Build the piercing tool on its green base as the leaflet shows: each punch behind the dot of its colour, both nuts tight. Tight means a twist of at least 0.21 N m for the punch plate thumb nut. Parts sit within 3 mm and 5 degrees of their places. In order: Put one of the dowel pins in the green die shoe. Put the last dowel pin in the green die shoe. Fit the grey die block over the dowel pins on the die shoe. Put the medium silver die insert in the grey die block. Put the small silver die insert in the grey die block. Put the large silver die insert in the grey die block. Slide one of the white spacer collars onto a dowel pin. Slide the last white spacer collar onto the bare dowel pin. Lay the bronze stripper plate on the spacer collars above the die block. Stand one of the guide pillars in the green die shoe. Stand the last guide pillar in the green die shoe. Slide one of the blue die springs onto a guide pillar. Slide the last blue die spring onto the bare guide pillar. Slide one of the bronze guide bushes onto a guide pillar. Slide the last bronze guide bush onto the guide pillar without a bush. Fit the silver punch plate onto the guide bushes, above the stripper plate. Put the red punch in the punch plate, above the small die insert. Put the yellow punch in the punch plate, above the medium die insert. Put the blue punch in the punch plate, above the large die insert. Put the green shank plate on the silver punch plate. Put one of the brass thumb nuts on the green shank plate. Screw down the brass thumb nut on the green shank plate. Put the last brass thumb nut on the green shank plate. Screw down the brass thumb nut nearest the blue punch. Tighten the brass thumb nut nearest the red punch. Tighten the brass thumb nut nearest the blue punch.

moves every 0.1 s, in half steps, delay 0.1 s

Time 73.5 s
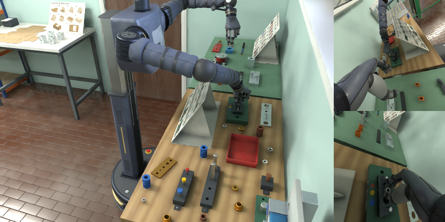C535 R590704561499600500570501572011t514535625i524560625m506561625r490542558l479541553e531618487 L587646641500600500497500600057t515489624i524418625m506417626r490460566l479460559e521604703

R500508500
hold
hold
hold
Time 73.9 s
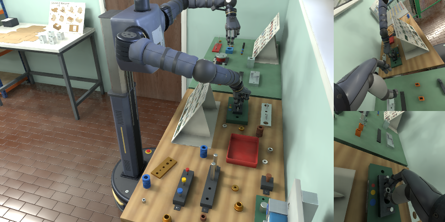C535 R590706561499600500570501572011t514535625i524560625m506561625r490542558l479541553e531619487 L587646641500600500497500600057t515489624i524418625m506417626r490460566l479460559e521604703

Rt500504499i500498499m500498499
Rt499500500i500499500m500499500
Rt500498500i500502500m500502500
Rt500497500i500503500m500503500
Rt500496500i500504500m500504500
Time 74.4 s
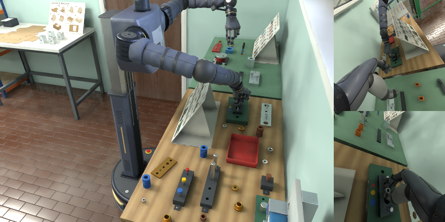C535 R590706561499600500570501572013t514533625i524561626m506561626r490542558l479541553e531619487 L587646641500600500497500600057t515489624i524418625m506417626r490460566l479460559e521604703

Rt501494500i500505500m500505500r500500502l500500502
Ri500503500m500503500r500500503l501498503
Rr500500504l501498503
Rm501500500r500500503l501498503
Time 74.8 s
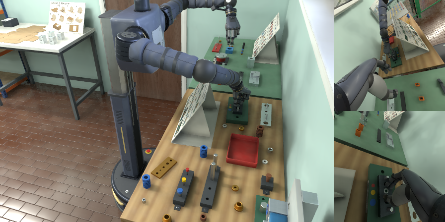C535 R590706561499600500570501572023t515528625i524566625m506566626r490542560l478540555e531619487 L587646641500600500497500600057t515489624i524418625m506417626r490460566l479460559e521604703

Rl500500502
Rr500500502l500500502
Rr500500502
Rl500500502
Rr500499501
Rr500499501
R507494499
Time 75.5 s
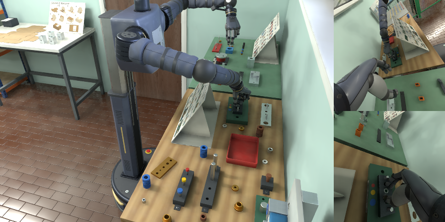C535 R590706561499600500570501572025t515527625i524566625m507567625r490541565l479539559e531619487 L587646641500600500497500600057t515489624i524418625m506417626r490460566l479460559e521604703

R524484496
R529464489i500501500m500501500r500500501
R515442478500502500500e499458482
R493432457500506500500
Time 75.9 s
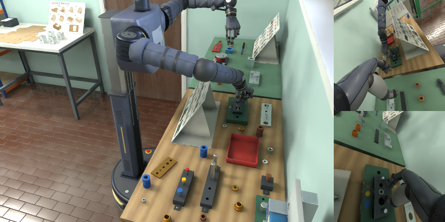C535 R594702560499600500570501572025t515527625i524566625m507567626r490540566l479539560e532618488 L587646642500600500497500600057t515489624i524418625m506417626r490460566l479460559e521604703

R475438433500510500500
R464448416500514500500
R460456408500516500500
R457466408500516500500e443464425
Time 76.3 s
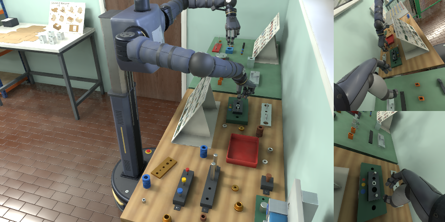C535 R590688547500600500575500566026t515527625i524567625m507567626r490541566l479539560e526606474 L587646642500600500497500600057t515489624i524418625m506417626r490460566l479460559e521604703

R454476408500514500500
R451484408500514503500
R447488407500516503500
R444492407499516501500e421488440
